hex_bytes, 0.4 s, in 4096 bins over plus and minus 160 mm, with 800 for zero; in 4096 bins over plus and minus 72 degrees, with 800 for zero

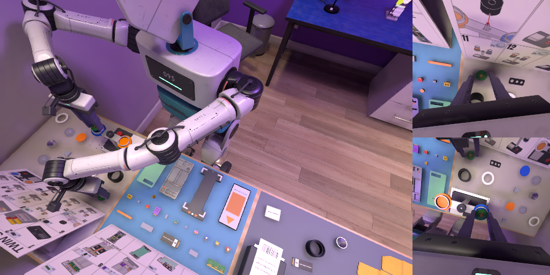R -411 652 421, 0 100 0, -95 0 30, 35. L -399 799 197, 0 100 1, -99 0 12, 49. Base. Camera 826, 1 87 49, 100 -2 0

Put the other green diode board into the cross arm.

7FA7FB861800800800C0F80680B8828008008009E9800800800
